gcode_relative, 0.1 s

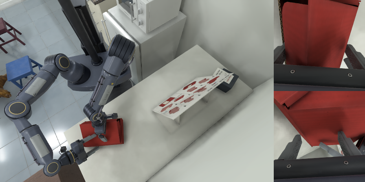R 556 -59 104, -37 76 -54, -76 8 65, 74. L 500 6 97, 23 -3 -97, 97 -11 23, 110. Base. Camera 670 210 920, -41 3 -91, 21 97 -6

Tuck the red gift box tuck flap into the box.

T1 G91 G1 X0.1 Y0.7 Z-3.4 A0.0 B0.0 C0.0 S74.7
T2 G91 G1 X0.0 Y0.4 Z-0.3 A-0.2 B0.7 C-0.4 S110.0
